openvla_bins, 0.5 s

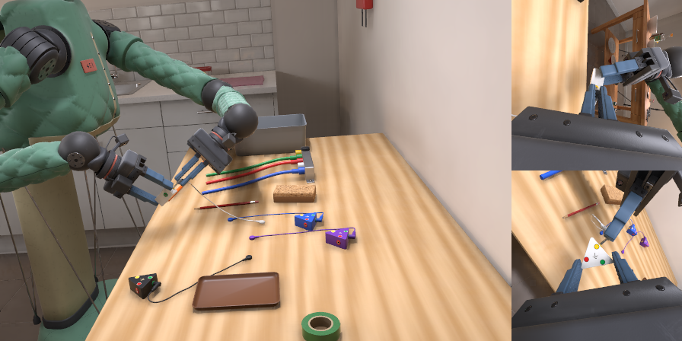R -226 53 1202, 80 46 39, 60 -59 -53, 55. L -179 21 1223, -68 70 -21, -71 -70 -3, 8. Camera 524, -8 -94 -32

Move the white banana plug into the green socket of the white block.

135 127 134 79 100 121 104 145 116 130 128 146 121 0
